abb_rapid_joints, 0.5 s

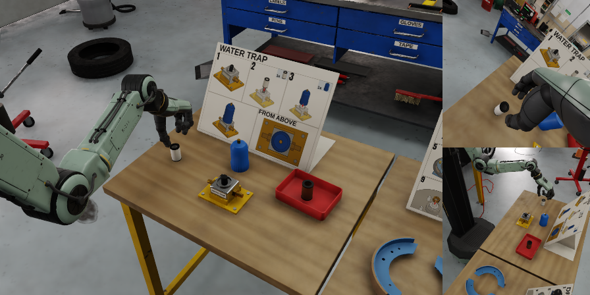R joints -24 19 83 -7 -66 12, 659 254 99, 0 0 -100, 97 23 0, 52, tips 19 21 149, 31 91 150, 8 92 150, -13 48 79. Torso joints 805. Camera 76 -555 824, 54 57 -62, 68 -73 -7
MoveAbsJ [-24.0,18.8,82.9,-7.2,-65.6,11.8], vmax, fine, tool0;
g_MoveTo 51.8;
Set_thumb [19.3,20.6,148.5];
Set_index [31.1,91.2,150.1];
Set_middle [8.3,91.7,150.0];
Set_ring [-13.3,48.5,79.4];
Set_torso [805.0];

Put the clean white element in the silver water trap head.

MoveAbsJ [-25.2,19.2,80.5,-7.9,-63.6,13.4], vmax, fine, tool0;
g_MoveTo 51.5;
Set_thumb [19.9,20.9,148.5];
Set_middle [8.5,91.6,150.0];
Set_ring [-13.3,48.7,79.1];
